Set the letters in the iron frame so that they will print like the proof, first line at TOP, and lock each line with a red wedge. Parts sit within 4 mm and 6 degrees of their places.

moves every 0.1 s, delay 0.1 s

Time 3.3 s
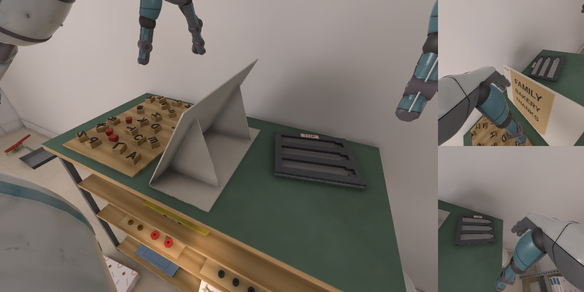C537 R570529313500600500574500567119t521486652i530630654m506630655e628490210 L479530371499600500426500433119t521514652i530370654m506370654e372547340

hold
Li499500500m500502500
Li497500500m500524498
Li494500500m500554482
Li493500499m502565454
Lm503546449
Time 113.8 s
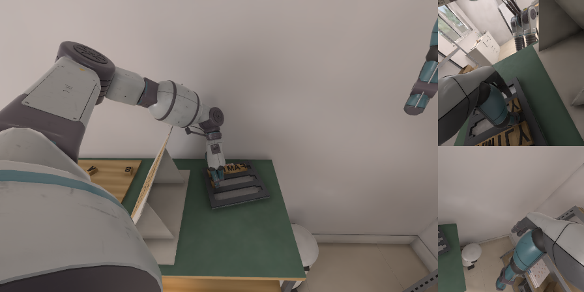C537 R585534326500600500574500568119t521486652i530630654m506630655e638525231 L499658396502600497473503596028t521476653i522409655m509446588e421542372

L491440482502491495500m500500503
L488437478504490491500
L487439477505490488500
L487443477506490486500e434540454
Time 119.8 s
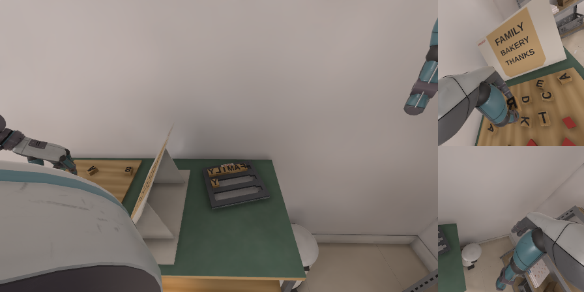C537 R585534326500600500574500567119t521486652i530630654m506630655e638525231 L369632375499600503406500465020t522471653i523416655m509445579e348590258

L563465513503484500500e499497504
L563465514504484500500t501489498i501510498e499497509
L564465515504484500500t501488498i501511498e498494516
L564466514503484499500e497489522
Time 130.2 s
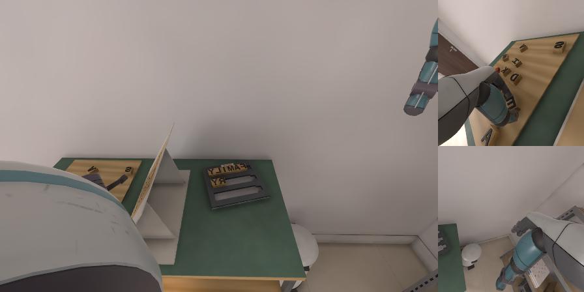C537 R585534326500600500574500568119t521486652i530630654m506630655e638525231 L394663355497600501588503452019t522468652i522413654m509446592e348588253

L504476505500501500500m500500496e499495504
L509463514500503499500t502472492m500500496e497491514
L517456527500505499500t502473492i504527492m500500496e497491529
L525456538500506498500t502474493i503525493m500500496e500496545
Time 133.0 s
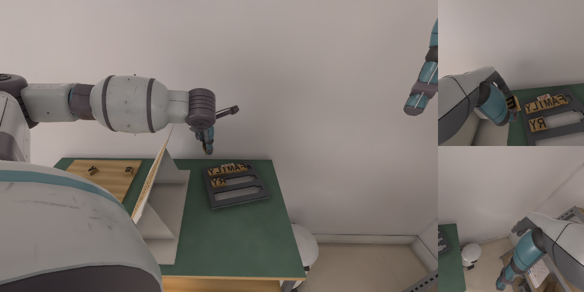C537 R585534326500600500574500567119t521486652i530630654m506630655e638525231 L494622401511599504538500408019t521468653i523413654m509444578e383552350

L541559499499508508500
L540557499499507507500
L534553500500507504500e567483528
Re500502501 L526546500500506502500e559484520
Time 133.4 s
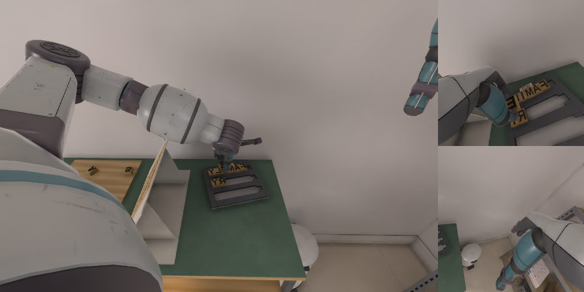C537 R585534326500600500574500567119t521486652i530630654m506630655e638525231 L510646401500600502529502404019t521468653i523413654m509444578e410541368

L515535500e544486513
L505524499500501500500e529491508
L501511501
hold
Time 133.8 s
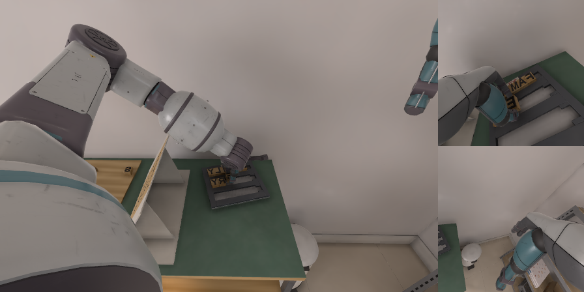C537 R584533326500600500574500567119t521486652i530630654m506630655e637525231 L515658401499600502524503403019t521468653i523413654m509444578e429535374

hold
hold
hold
L499503498501499501500
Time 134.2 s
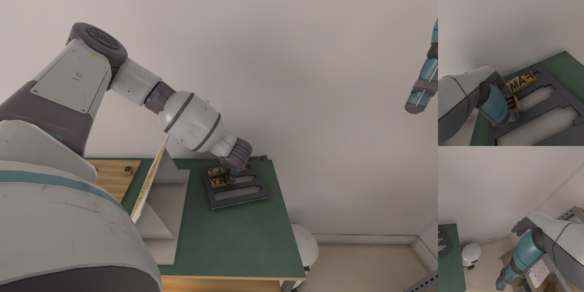C537 R584533326500600500574500568119t521486652i530630654m506630655e638525231 L515658401499600502524502403019t521468653i523413654m509444578e431534374

L498505497502498502500t502486497i501515497
L497506497501498502500t503489498i501512498
L498505498t502493499i501508499
L497504499t500497499i501503499
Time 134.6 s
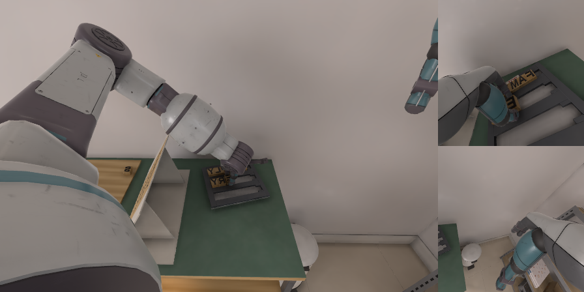C537 R584533326500600500574500568119t521486652i530630654m506630655e637525231 L514660400497600504526504404019t522469653i522413655m509444578e433535375

L497502499t499499500i501500500
Lt499500500i500499500
Lt499500500
Lt500501500i500499500
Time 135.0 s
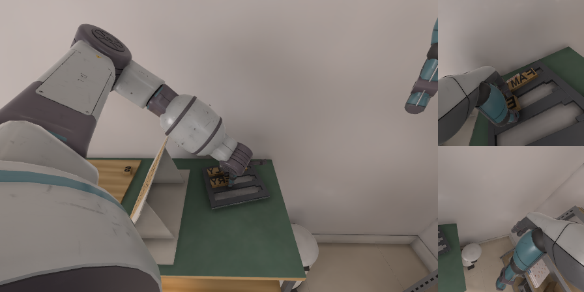C537 R584533326500600500574500568119t521486652i530630654m506630655e638525231 L513661399497600504526504404022t522470653i523411655m509444578e433535375

Lt500503500i500497500
Lt500504499i500496499
Lt500504500i500498500m500501503
L500498500t500503500i499500500m500502508
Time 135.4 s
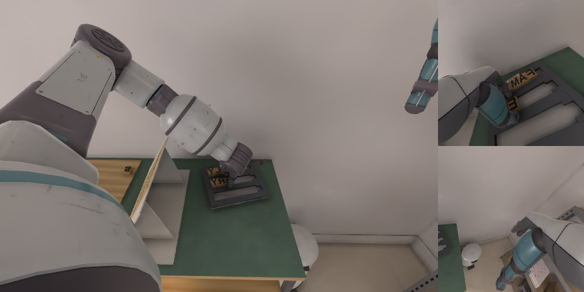C537 R584533326500600500574500568119t521486652i530630654m506630655e637525231 L513661399497600504526504404026t521473653i523408654m509444579e432535375

L500491500m500502509
L498480501m500501509
L492464501t500501500m500500506
L484451502500501500500m500499504
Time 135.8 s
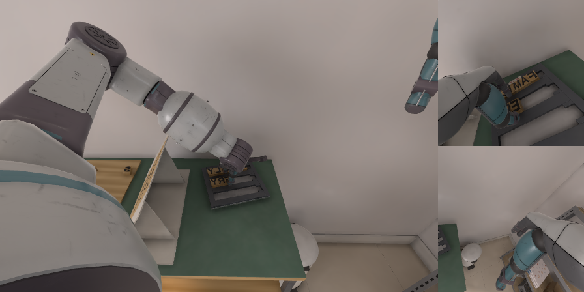C537 R584533326500600500574500568119t521486652i530630654m506630655e637525231 L512656400497600504526504404027t521475653i522409654m509446590e430534374

L475442503
L469439504500501500500
L466439504499502500500
L466440505
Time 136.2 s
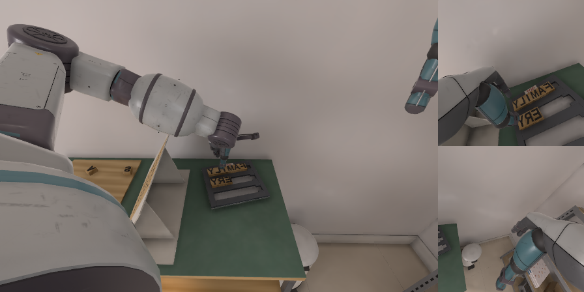C537 R584533326500600500574500568119t521486652i530630654m506630655e638525231 L502632401497600504525505403028t521476653i522409654m509445592e408533366

L467439505m500500501e445545466
L468438505500501500500e458545470
L468438505500502500500
L466440505
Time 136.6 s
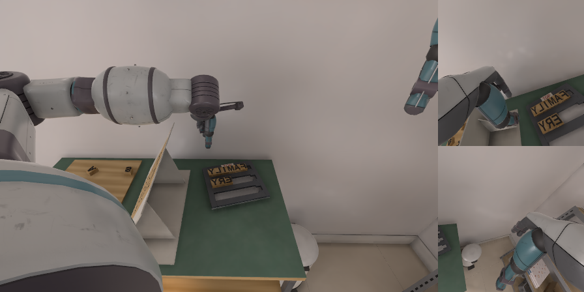C537 R585534326500600500574500568119t521486652i530630654m506630655e638525231 L490608403498600504523504403028t521476653i522409654m509446593e385551352

L465439506500501501500
L462441508500501501500
L456448511500502501500e490523485
L448461513
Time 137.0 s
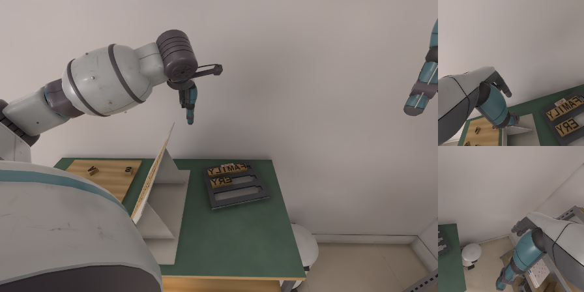C537 R585534326500600500574500568119t521486652i530630654m506630655e638526231 L476584406498600504521504402028t521476653i522409654m509446593e378566344

L441485517499501501500
L439509519
L441531518500501501500
L446543514e484544456
